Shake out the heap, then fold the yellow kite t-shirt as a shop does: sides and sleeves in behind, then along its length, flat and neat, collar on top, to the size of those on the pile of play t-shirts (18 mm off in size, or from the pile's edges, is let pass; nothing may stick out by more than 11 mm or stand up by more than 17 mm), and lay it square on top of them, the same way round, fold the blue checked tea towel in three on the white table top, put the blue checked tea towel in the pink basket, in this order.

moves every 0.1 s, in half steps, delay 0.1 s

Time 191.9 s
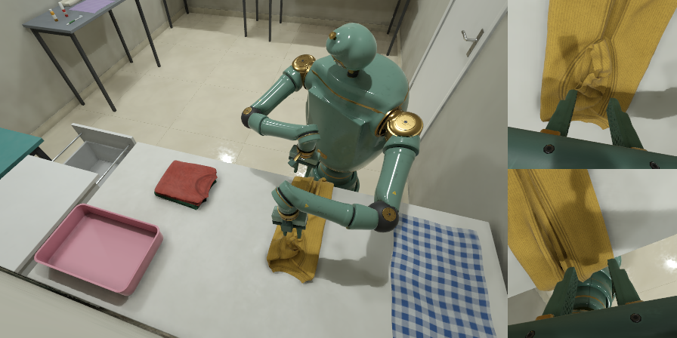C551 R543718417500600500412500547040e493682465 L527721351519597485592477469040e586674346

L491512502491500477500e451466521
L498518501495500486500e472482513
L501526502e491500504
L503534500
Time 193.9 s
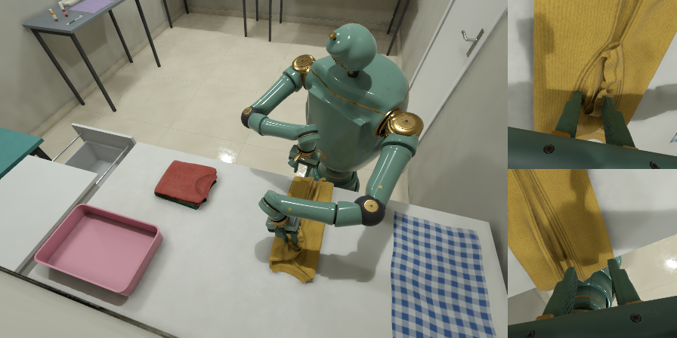C551 R543718417500600500412500547040e493682465 L529734350533592480588462471018e582675348

hold
L500498500
L500498500500500500491
hold
L501498502500500500495
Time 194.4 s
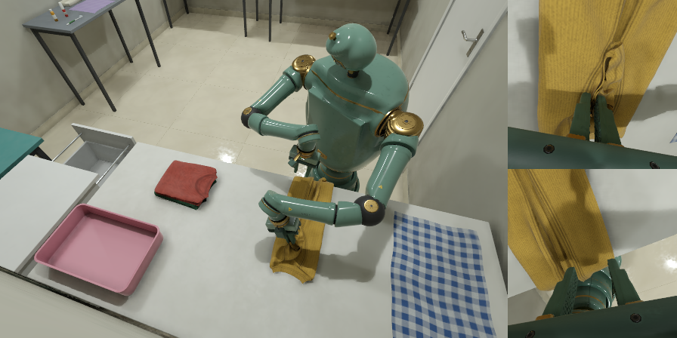C551 R543718417500600500412500547040e493682465 L529734350533592480588462471007e582675348

hold
hold
L500500500
hold
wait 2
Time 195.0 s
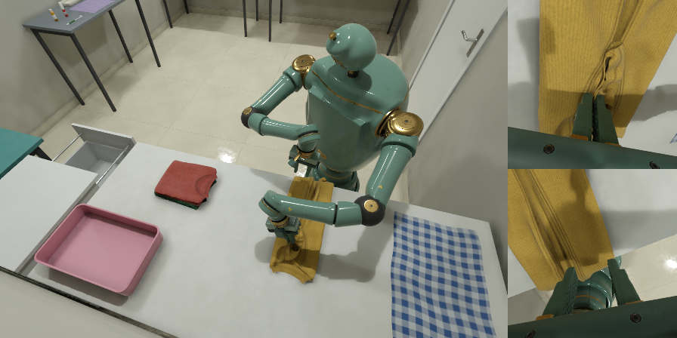C551 R543718417500600500412500547040e493682465 L529734350533592480588462471004e582675348

L504496499503500510500
L507494500505500521500
L510490497508500524500
L512488496508500524500
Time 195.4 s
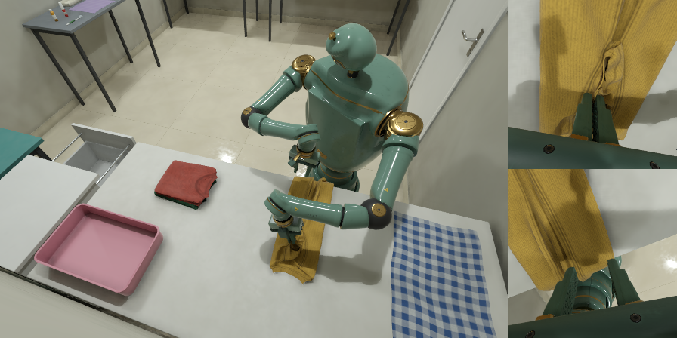C551 R543718417500600500412500547040e493682465 L530733350521596484592474470004e589677344

L512486496508500524500
L513488498509500523500
L510488497509500523500
L509490498507500522500
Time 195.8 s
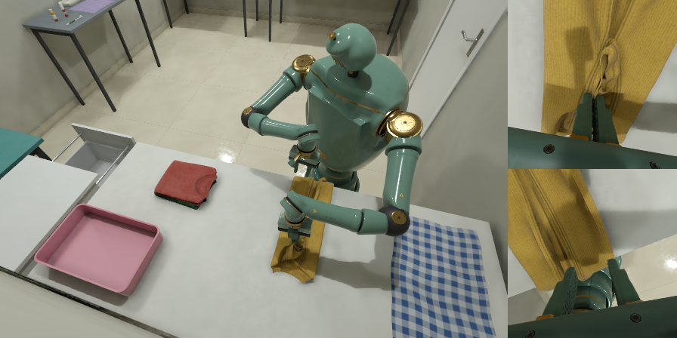C551 R543718417500600500412500547040e493682465 L532730349504599490595493469004e601679341

L504494499504500515500
L503496500502500506500
L500498500
hold
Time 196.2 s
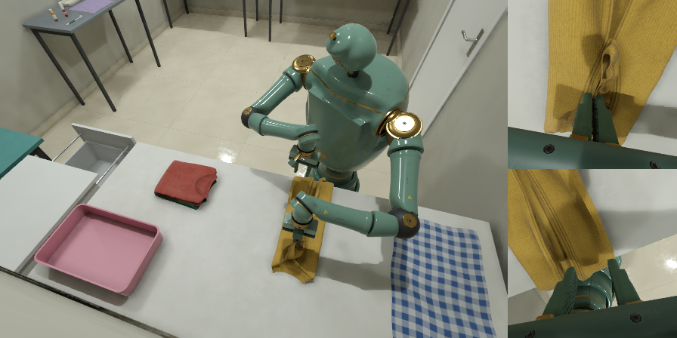C551 R543718417500600500412500548040e493682465 L533729349497600492595500469004e606680340

hold
hold
L492506503497500490500
L486512505493500480500
L483514508492500476500
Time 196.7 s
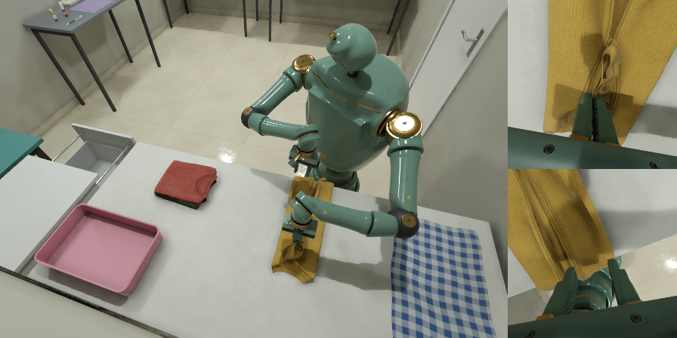C551 R543718417500600500412500547040e493682465 L532730349503600491595495469004e600679341

L485512506492500476500
L488508507492500476500
L489506506491500477500
L490504503491500477500
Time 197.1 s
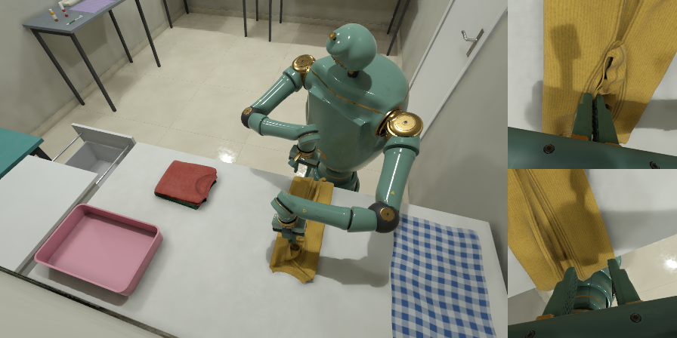C551 R543718417500600500412500547040e493682465 L529733350521597485592476470004e587677346

L490500503492500479500
L489500506495500486500
L489500506
L491500504
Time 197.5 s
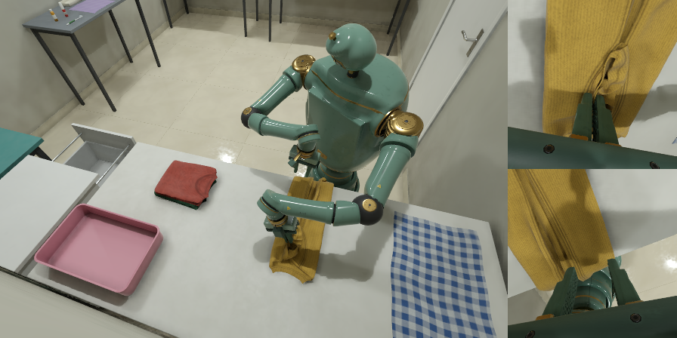C551 R543718417500600500412500547040e493682465 L526734351533592480588463471004e579675350

L492500503500502500515
L496500501500500500508
L498498501500500500500
hold
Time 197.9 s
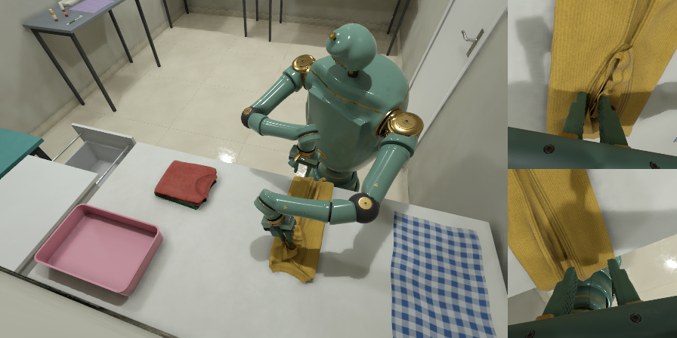C551 R543718417500600500412500547040e493682465 L525734351533592480588463471012e578675351

hold
hold
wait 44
L501500502500500500511
hold
